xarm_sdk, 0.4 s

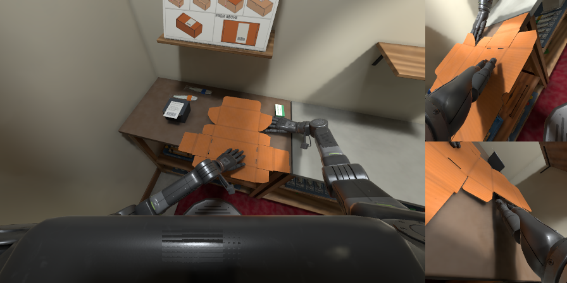R 537 -351 731, 29 19 -94, 40 87 30, 28, tips 56 104 75, 26 141 100, 4 153 102, -17 144 97, -40 121 88. L 309 -81 738, 7 -7 -100, -69 72 -10, 31, tips 55 -104 75, 27 -143 97, 5 -156 99, -18 -145 97, -40 -122 85. Base. Head 0 58. Camera 66 -1 1410, 52 0 -86, 0 -100 0
right.set_servo_cartesian([537.4, -351.1, 730.6, 162.2, 10.1, 152.0])
right.set_gripper_position(249)
right.move_thumb(55.5, 103.9, 74.5)
right.move_index(26.2, 141.0, 100.2)
right.move_middle(4.4, 153.0, 102.4)
right.move_ring(-17.3, 144.4, 97.3)
right.move_little(-39.6, 120.8, 87.9)
left.set_servo_cartesian([309.5, -80.6, 738.1, -174.3, -0.1, -136.3])
left.set_gripper_position(273)
left.move_thumb(55.2, -103.8, 74.8)
left.move_index(26.8, -143.5, 96.8)
left.move_middle(4.5, -155.8, 99.3)
left.move_ring(-17.7, -145.4, 96.9)
left.move_little(-40.2, -122.4, 85.1)
base.move(0.0, 0.0, 0.0)
head.move(0.0, 58.1)

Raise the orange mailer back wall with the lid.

right.set_servo_cartesian([538.0, -351.2, 731.1, 162.1, 10.2, 152.0])
right.set_gripper_position(247)
right.move_thumb(56.2, 103.3, 74.6)
right.move_index(26.7, 144.1, 95.7)
right.move_middle(4.5, 153.6, 101.7)
right.move_ring(-17.3, 144.4, 97.2)
right.move_little(-39.3, 122.6, 85.5)
left.set_servo_cartesian([304.2, -74.2, 724.6, -175.8, -0.1, -136.4])
left.set_gripper_position(156)
left.move_thumb(56.0, -103.0, 75.0)
left.move_index(26.8, -143.3, 97.0)
left.move_middle(4.5, -153.0, 101.1)
left.move_ring(-17.6, -144.6, 97.7)
left.move_little(-40.3, -122.4, 85.1)
